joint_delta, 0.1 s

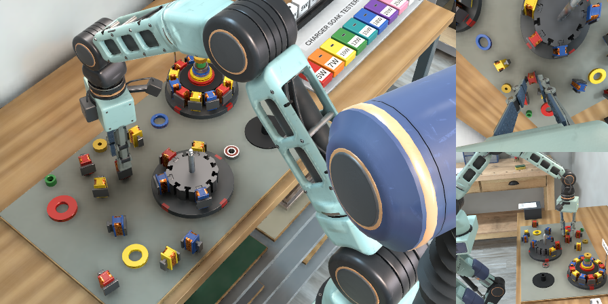R joints 4 39 5 88 -3 53 114, 583 -8 80, 0 0 -100, -92 39 0, 30. Torso joints 306. Base. Camera -115 505 1106, 41 -49 -77, -77 -64 0

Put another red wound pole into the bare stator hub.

R499507498504500488500500
